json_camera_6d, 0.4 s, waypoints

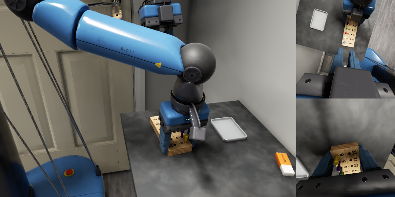R 70 107 599, -6 76 65, -95 15 -27, 60. L 44 -108 637, 13 98 12, -95 16 -27, 17. Camera 418, 0 -86 -52
{"right": {"position": [0.070, 0.107, 0.599], "rotation": [0.299, 0.634, -0.713, -0.952, 0.151, -0.266], "gripper": 0.060}, "left": {"position": [0.044, -0.108, 0.637], "rotation": [0.283, 0.083, -0.956, -0.951, 0.158, -0.268], "gripper": 0.017}}

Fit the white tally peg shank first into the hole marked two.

{"right": {"position": [0.070, 0.107, 0.599], "rotation": [0.300, 0.636, -0.711, -0.952, 0.152, -0.265], "gripper": 0.075}, "left": {"position": [0.044, -0.107, 0.636], "rotation": [0.284, 0.084, -0.955, -0.950, 0.157, -0.268], "gripper": 0.017}}
